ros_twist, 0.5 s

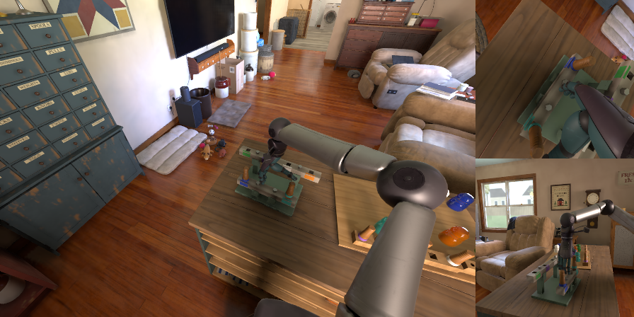R 524 236 150, -5 -61 -79, 7 79 -61, 96, tips 15 -27 114, 21 121 115, 4 122 116, -12 122 112, -28 116 93. Base. Camera 18 189 734, 66 30 -69, 41 -91 0

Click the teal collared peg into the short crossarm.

twist: {linear: {x: 0.000, y: 0.000, z: -0.022}, angular: {x: 0.00, y: 0.00, z: 0.00}}
gripper: {position: 0.096}
thumb: {thumb_x: 0.000, thumb_y: 0.000, thumb_z: 0.000}
index: {index_x: 0.000, index_y: 0.000, index_z: 0.000}
middle: {middle_x: 0.000, middle_y: 0.000, middle_z: 0.000}
ring: {ring_x: 0.000, ring_y: 0.000, ring_z: 0.000}
little: {little_x: 0.000, little_y: 0.000, little_z: 0.000}
cmd_vel: {linear: {x: 0.000, y: 0.000}, angular: {z: 0.000}}
